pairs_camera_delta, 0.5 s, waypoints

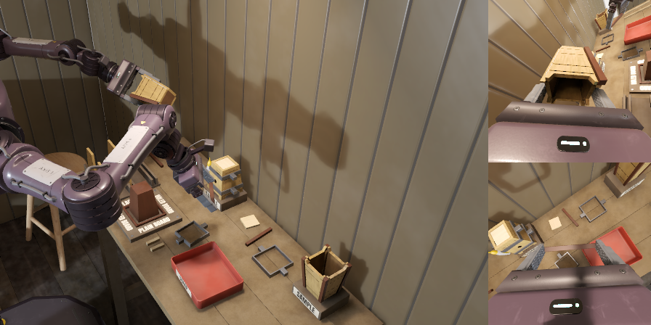R -90 81 1316, 49 63 60, 11 64 -76, 101. L -297 -220 1545, 89 46 -5, -46 88 -13, 80. Base. Camera 1037, 4 -80 -59

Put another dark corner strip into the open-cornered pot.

R: position x=-57 y=-110 z=+42 rotation rx=-0.5 ry=-16.6 rz=-8.8 grip=-11 | L: position x=+1 y=-2 z=+0 rotation rx=+19.3 ry=+8.7 rz=-10.8 grip=-13 | base forward=+0 left=+0 turn_left=+0.0
